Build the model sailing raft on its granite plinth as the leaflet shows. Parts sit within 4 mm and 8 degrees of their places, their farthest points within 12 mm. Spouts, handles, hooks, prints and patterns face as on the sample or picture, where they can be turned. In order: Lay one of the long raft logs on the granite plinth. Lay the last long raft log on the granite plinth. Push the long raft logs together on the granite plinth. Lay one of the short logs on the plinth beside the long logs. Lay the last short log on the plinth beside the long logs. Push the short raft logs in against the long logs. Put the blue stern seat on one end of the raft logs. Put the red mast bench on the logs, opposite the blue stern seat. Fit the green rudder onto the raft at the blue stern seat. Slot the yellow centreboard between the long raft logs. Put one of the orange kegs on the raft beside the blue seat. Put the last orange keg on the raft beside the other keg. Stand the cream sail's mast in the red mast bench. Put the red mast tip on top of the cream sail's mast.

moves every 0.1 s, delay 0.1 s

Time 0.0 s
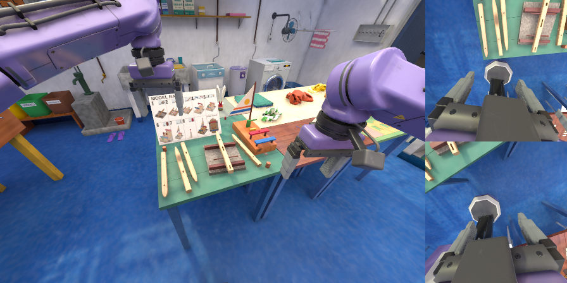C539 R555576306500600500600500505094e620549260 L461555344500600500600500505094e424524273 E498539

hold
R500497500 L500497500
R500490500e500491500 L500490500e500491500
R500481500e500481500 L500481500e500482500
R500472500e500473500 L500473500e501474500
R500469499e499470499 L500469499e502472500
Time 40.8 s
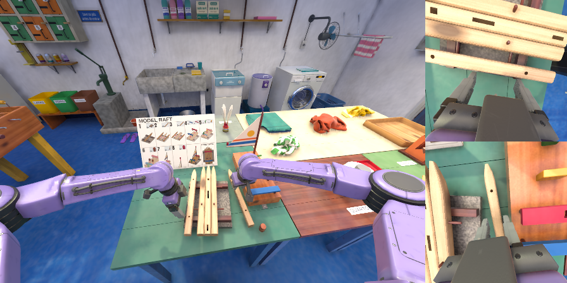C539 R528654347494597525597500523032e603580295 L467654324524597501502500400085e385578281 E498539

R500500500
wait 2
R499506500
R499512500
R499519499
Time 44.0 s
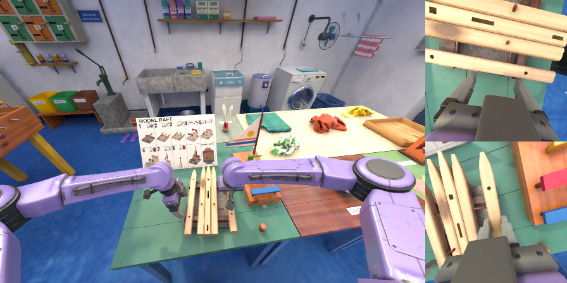C539 R515649337500596526600499503025e594575300 L467654324524597500502500400085e385578281 E498539

R499509499
hold
L500500500
R500500500
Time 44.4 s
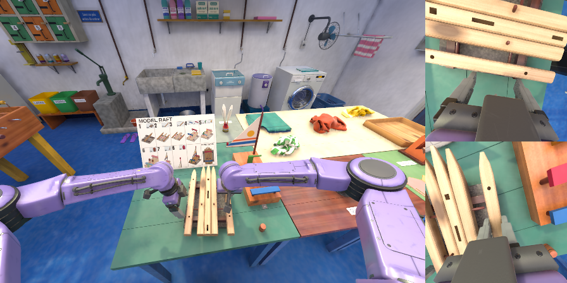C539 R514652337500596526600500502025e592576301 L467654324524597500502500400085e385578281 E498539

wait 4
R497501500
R495502500
R492502500
R491501500
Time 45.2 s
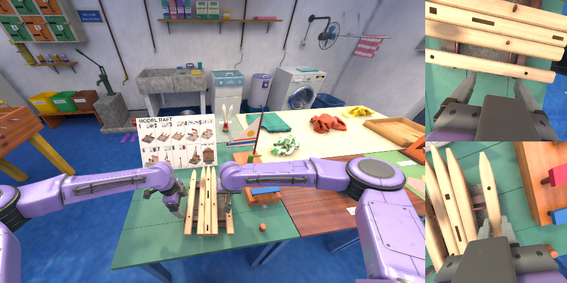C539 R513653337500596526600500502025e591576302 L467654324524597500502500400085e385578282 E498539

R492500500
hold
hold
hold
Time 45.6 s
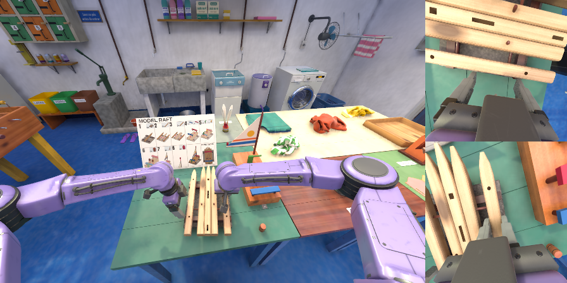C539 R511653337500596526600499501025e589576303 L467654324524597500502500400085e385578282 E498539

hold
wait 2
R499500500500500501510
hold
R500500500
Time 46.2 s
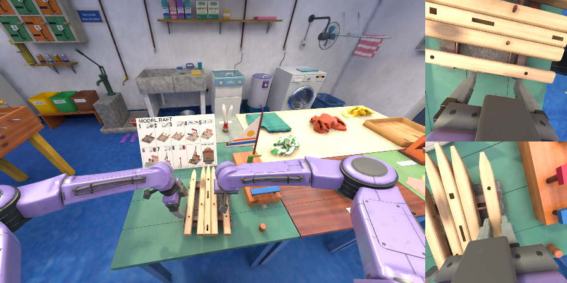C539 R511653337500596526600500501031e589576303 L467654324524597500502500400085e384578282 E498539

hold
R501494500
R500485500e501496499
R499475500499493499500
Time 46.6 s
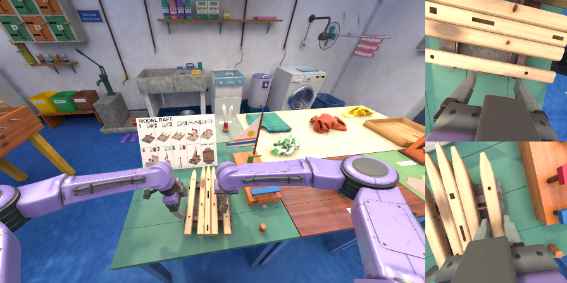C539 R511653337499596526600500501035e589576303 L467654324524597500502500400085e385578281 E498539

R499468499497481498500
R502469499496471497500e513494493
R507476501495465497500e515499492
R512487500496464498500e520507490
